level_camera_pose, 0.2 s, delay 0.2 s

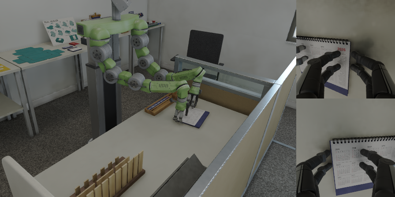R 265 917 1407, 10 99 14, 49 -17 86, 71, tips 18 -44 147, 18 43 147, -18 43 147, -18 -43 146. L 359 917 1570, -16 94 -30, 47 34 81, 23, tips 18 20 146, 18 -20 146, -18 -20 147, -18 20 147. Base. Camera 939, 2 48 88, 100 -4 0
R566729602510599514549483586071t500500500i500500500m500500500r500500500 L590729642484594470547534581023t500500500i500500500m500500500r500500500 B500500500

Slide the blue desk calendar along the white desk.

R565729602510598515550482584068t500501500i500497500m500498500r500503500 L587730639483594470549534580025t500502501
